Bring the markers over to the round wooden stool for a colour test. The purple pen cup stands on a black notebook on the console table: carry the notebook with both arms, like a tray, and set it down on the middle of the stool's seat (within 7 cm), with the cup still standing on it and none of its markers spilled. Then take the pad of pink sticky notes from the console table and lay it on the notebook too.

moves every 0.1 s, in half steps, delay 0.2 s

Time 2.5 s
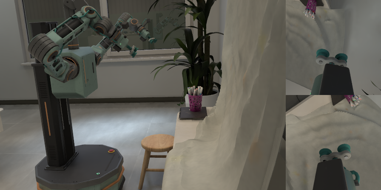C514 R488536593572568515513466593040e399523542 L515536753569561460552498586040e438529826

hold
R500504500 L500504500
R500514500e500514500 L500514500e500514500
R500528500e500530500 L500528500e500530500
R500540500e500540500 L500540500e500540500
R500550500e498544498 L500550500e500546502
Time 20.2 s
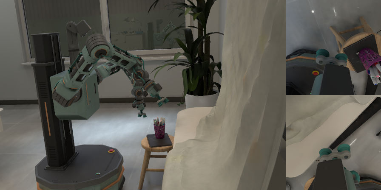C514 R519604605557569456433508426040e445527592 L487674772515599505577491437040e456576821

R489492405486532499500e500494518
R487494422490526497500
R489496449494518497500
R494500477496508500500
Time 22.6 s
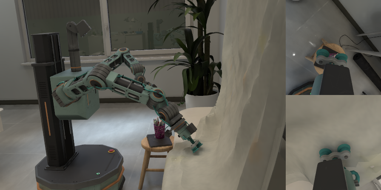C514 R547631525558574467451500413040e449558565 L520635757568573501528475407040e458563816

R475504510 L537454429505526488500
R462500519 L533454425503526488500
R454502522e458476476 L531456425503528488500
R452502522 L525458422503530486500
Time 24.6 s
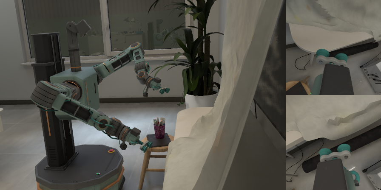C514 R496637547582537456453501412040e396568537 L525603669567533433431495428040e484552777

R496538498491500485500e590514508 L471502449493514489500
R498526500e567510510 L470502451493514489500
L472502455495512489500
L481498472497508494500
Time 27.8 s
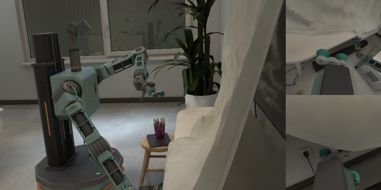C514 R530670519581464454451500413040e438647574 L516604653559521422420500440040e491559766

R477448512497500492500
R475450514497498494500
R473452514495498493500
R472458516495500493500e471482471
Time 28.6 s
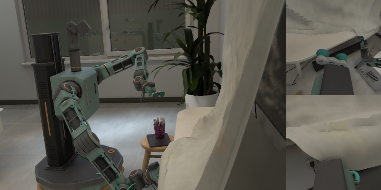C514 R519650525578455456451501413040e428631554 L516604652559521422420500440040e490559766

R477454514e464488479
R485450511498498496500e470482479
R493446507e476480482
R502446504498500498500e483478484
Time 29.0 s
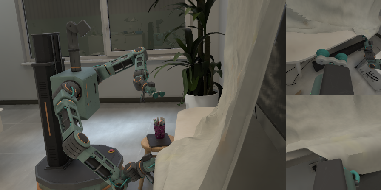C514 R513640528576451457451500413040e418629548 L516604653559521422420500440040e490559766

R506444503e489472485
R508446501498500498500e493474487
R508446503
R508440505498500498500
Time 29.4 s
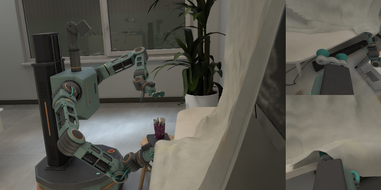C514 R513628529575450458451500413040e414624545 L516604653559521422420500440040e490559766

R509430509
R507422513498500498500
R504418516498500496500
R504416518
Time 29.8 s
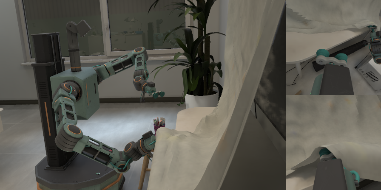C514 R515614531575448458451500413040e413617542 L516604652559521422420500440040e490559766

R502416520498502498500
R500416524e493478493
R497418528498502498500
R495420528498502498500
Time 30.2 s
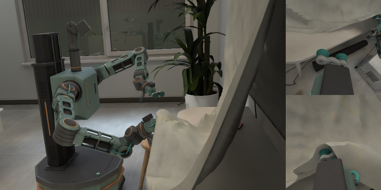C514 R516596535573446458450501413040e411610540 L516604653559521422420500440040e490559766

R497420530498502498500 L500500500
R495420534498502498500
R495422536498504500500
R492422537498504500500
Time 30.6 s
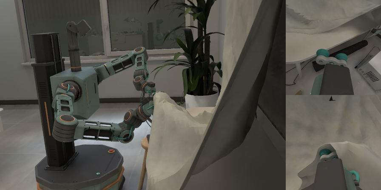C514 R515578541571445457448501414040e411605539 L516604652559521422420500440040e491559766

R492422539498502498500e516488501
R492424541498502498500e522490504
R492424541498504498500e529486507
R490424541e531484507
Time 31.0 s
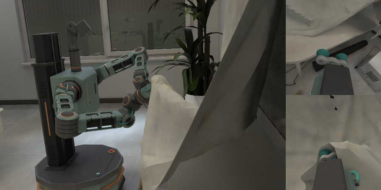C514 R514561549570444456446500416040e414602539 L516604652559521422420500440040e490559766

R490428541500504500500e533490511
R491438537500504500500e535488511
R493448533498502498500
R496460526498502498500
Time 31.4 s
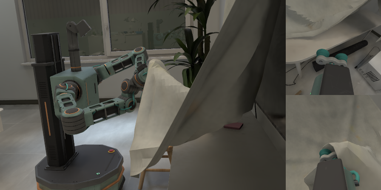C514 R511546558568444454444500417040e420599540 L516604652559521422420500440040e490559766

R494472518
R497484510
hold
hold
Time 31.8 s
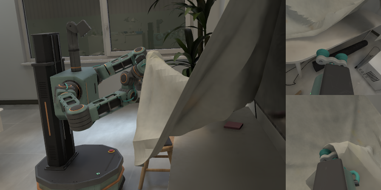C514 R510538563567443453443500418040e426596542 L516604652559521422420500440040e490559766

hold
hold
hold
hold
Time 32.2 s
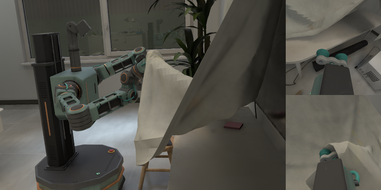C514 R510538563567443453443500418040e426596543 L516604652559521422420500440040e490559766

hold
hold
hold
hold
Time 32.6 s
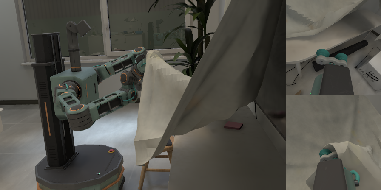C514 R510538563567443453443500418040e426596543 L516604652559521422420500440040e490559766

L499502488496498504500
L500506474491496509500
L502512460486494517500e515526463
L503516450482492520500
L505518446480490522500
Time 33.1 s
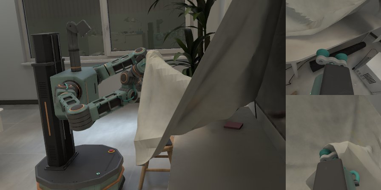C514 R510538563567443453443500418040e426596543 L516605649559521422422493438040e491560763

L505516444478490524500
L507518444478492524500
L511518445478492524500
L515520445480490524500e510552455
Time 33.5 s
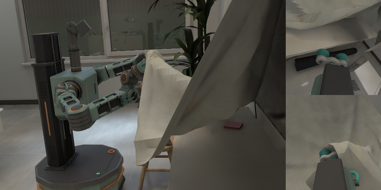C514 R510538563567443453443500418040e426596543 L517609636561519423429470436040e495568752

L519518446480490522500e507550450
L525520446480490522500e503546450
L529520444478492524500e500548454
L535520445478492524500e499552450
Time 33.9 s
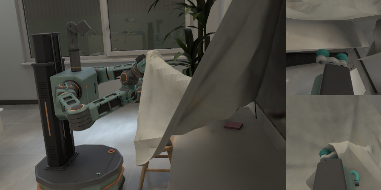C514 R510538563567443453443500418040e426596543 L521613624563518425441448438040e497578741

L543522446480490522500
L555522445480490522500
L565522446480490522500
L575520453482488518500
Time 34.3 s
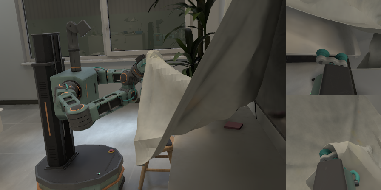C514 R510538563567443453443500418040e426596543 L530618612565518426457429444040e497589730

L582516459485488515500
L587512470489490511500
L590510484491490507500
L594504501494490503500
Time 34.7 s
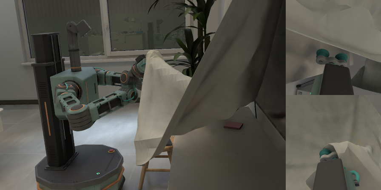C514 R510538563567443453443500418040e426596543 L547623602569518430472417451040e493597716

L591502513498490502500
L574500521500492500500
L554496521500494498500
L533482517496496496500
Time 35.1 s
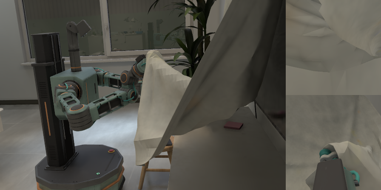C514 R511538563567443453443500418040e426596543 L567624602573518434478415453040e486601703

L513466509493498491500
L505446507489500485500
L503432506488502479500e514494519
L503424506488500477500
